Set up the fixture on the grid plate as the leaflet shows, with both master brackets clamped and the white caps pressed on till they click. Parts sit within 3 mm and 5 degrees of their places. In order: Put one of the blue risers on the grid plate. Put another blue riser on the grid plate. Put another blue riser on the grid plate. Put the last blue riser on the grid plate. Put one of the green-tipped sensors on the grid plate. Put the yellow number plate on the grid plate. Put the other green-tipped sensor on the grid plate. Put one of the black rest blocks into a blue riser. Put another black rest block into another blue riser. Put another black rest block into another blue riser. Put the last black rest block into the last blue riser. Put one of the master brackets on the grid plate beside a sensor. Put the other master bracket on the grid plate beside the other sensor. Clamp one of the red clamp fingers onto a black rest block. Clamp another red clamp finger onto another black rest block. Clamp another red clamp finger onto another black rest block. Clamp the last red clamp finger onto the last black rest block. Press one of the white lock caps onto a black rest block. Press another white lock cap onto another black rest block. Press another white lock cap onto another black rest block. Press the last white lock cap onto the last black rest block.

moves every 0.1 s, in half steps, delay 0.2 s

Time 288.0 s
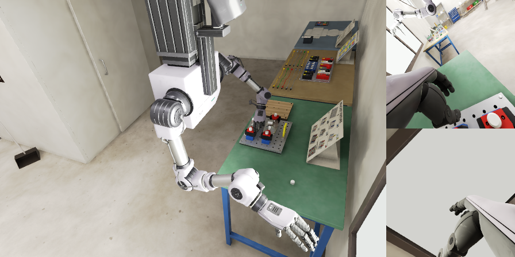C536 R552686342534584458570447451096t515488623i526605624m505606625r484606622l460602603e463694420 L577749565500600501537499593038t515480624i523427625m505427625r489460566l473462559e538639596

L538496398498482500500
L537498400498482500500
L537500402500484498500
L537502400500484498500
L538502398500482500500
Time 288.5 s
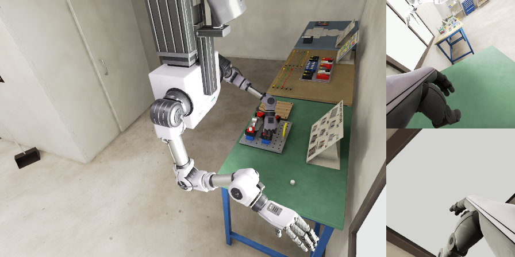C536 R552686342534584458570447451096t515488623i526605624m505606625r484606622l460602603e463694420 L587748538499600500521500598038t515480624i523427625m505427625r489460566l473462559e534655589

L538506398500482500500
L537510402500482498500
L537516402500482498500
L537522402500482498500
L536530406500482500500
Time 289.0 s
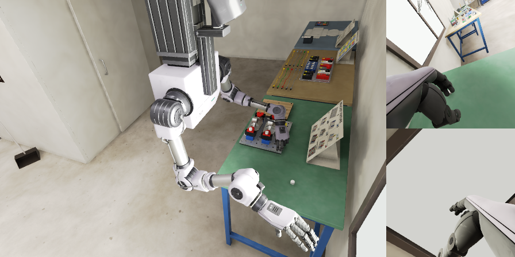C536 R552686342534584458570447451096t515488623i526605624m505606625r484606622l460602603e463694420 L597749511500600500506500600038t515480624i523427625m505427625r489460566l473462559e531678567

L535540410500482500500
L531550415500484498500
L526564426500484498500
L522578437500482498500
L516578459500484498500
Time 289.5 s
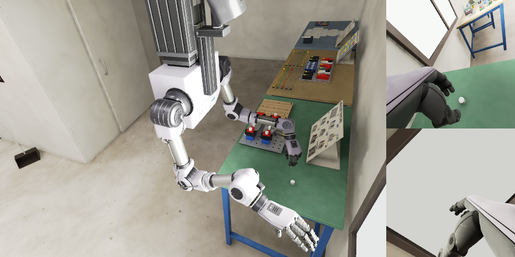C536 R552686342534584458570447451096t515488623i526605624m505606625r484606622l460602603e463694420 L606758486499600500489500599038t515480624i523427625m505427625r489460566l473462559e533690537

L510572478500488498500
L504562491500490498500
L501546496500492498500
L500526500
L500510502500498498500
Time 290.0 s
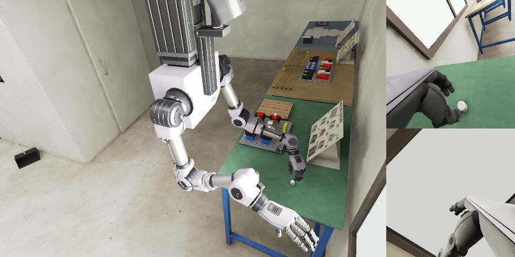C536 R552686342534584458570447451096t515488623i526605624m505606625r484606622l460602603e463694420 L610777476499600500477500597038t515480624i523427625m505427625r489460566l473462559e540690520

L501500502
hold
hold
hold
L500518500
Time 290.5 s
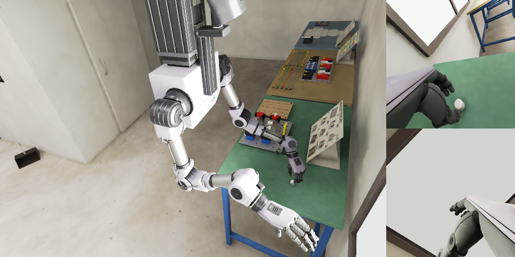C536 R552686342534584458570447451096t515488623i526605624m505606625r484606622l460602603e463694420 L610780476500600500474500597038t515480624i523427625m505427625r489460566l473462559e541690518

L500534498
L500538498
L500532498
L500518500
hold
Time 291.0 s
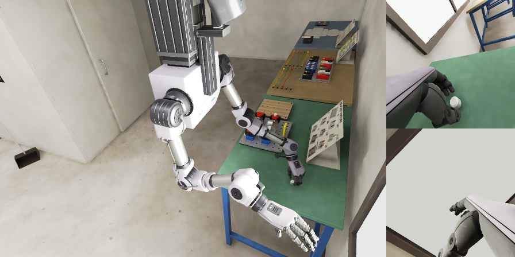C536 R552686342534584458570447451096t515488623i526605624m505606625r484606622l460602603e463694420 L610787475500600500474500597038t515480624i523427625m505427625r489460566l473462559e546688515

L500502502
hold
hold
hold
hold
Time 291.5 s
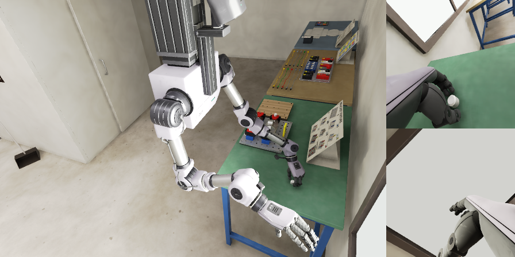C536 R552686342534584458570447451096t515488623i526605624m505606625r484606622l460602603e463694420 L610788475500600500474500597038t515480624i523427625m505427625r489460566l473462559e548686513

Lt500497500i500503500m500503500
Lt500496500i500504500m500505500
Li500504500
Lt500497501i500504500m500505500
Lt500497501i500504500m500505500
Lt500497500i500504500m500505500
Lt500495500i500504500m500505500
Lt500495500i500504500m500505500
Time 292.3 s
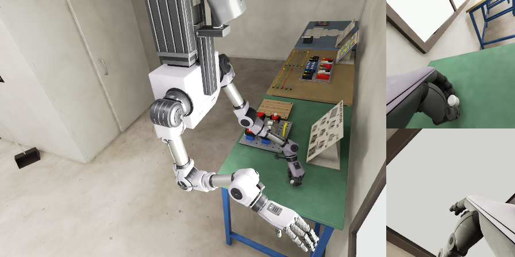C536 R552686342534584458570447451096t515488623i526605624m505606625r484606622l460602603e463694420 L610788475500600500474500597027t515475625i522433625m505434625r489460566l473462559e548686513

Lt500496500i500504500m500505500
Lt500499500i500501500m500501500
Lt501484495i500506498m500506497r500499499l500500499
Lt503470488i499513495m500513493r500500497l500500497
L500500500t505461481i498519492m500519490
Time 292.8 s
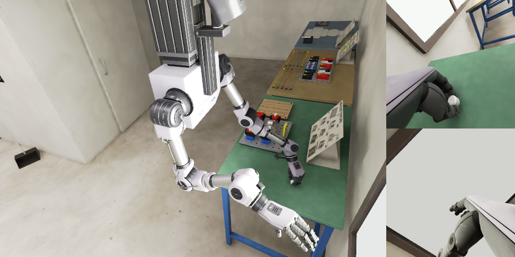C536 R552686342534584458570447451096t515488623i526605624m505606625r484606622l460602603e463694420 L610788475500600500474500597019t515472625i522437625m505439626r489460566l473462559e548686513

Lr500500497l500500498
Li498520492m500520490r500500497l500500498
Ll500500498
Lr500500497l500500498
hold
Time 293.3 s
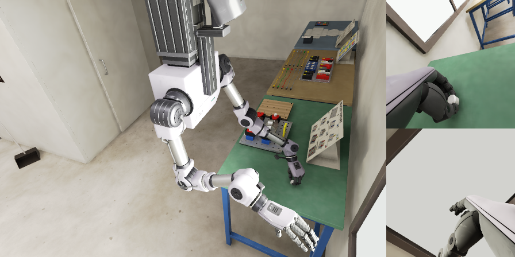C536 R552686342534584458570447451096t515488623i526605624m505606625r484606622l460602603e463694420 L610788475500600500474500597015t515468624i522437625m505439625r489460561l473462556e548686513

Lr500499497l500499498
L500488500500498500500
L502468500500494500500
L499448504500486500500r500499499l500499498
L498434510500478500500
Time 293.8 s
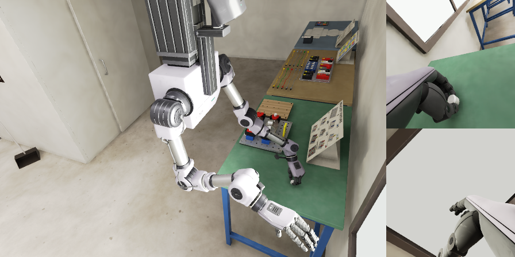C536 R552686342534584458570447451096t515488623i526605624m505606625r484606622l460602603e463694420 L611787475500600500474500597015t515468624i522437625m505439625r488459557l473461553e547687514

L497422520500472500500
L498412534500466500500m500520489r500499499
L498414549500462500500
L495420561500462500500
L494428573500462500500
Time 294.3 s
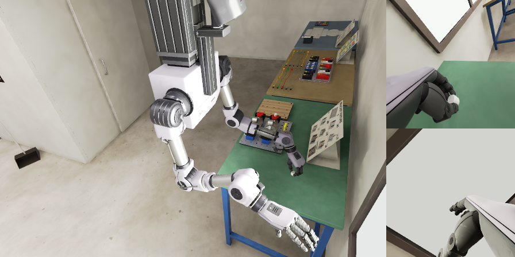C536 R552686342534584458570447451096t515488623i526605624m505606625r484606622l460602603e463694420 L610769480500600500454500589015t515468624i522437625m505439625r488458556l472460551e529692526

L496438583500462500500
L496448592498462500500
L495458594498464500500
L494466599500464502500
L494472599500462500500
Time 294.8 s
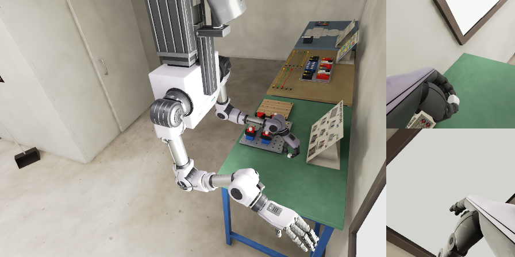C536 R552686342534584458570447451096t515488623i526605624m505606625r484606622l460602603e463694420 L609751499501600500427500568015t515468624i522437625m505439625r488457556l472460551e518690547

L493476601500462500500
L493482603500462500500
L495486604500464500500
L493490601500464500500
L493492603502462500500t504465483i498521491l500499500
